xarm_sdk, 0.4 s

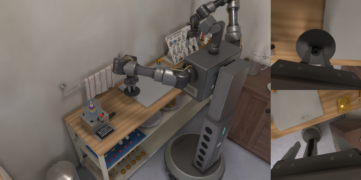R 372 -200 1174, 0 0 -100, 0 -100 0, 110. L 506 322 890, 0 0 -100, -7 -100 0, 29. Base. Camera -621 1094 2094, 61 -44 -66, -61 -79 -4
right.set_servo_cartesian([372.4, -200.3, 1174.5, -179.9, 0.1, 0.0])
right.set_gripper_position(850)
left.set_servo_cartesian([506.3, 321.7, 889.6, 180.0, 0.0, -3.9])
left.set_gripper_position(225)
base.move(0.0, 0.0, 0.0)

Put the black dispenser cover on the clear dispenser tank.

right.set_servo_cartesian([372.3, -200.1, 1174.7, -180.0, 0.0, 0.0])
left.set_servo_cartesian([490.1, 409.3, 933.9, 180.2, 0.2, 13.0])
left.set_gripper_position(180)
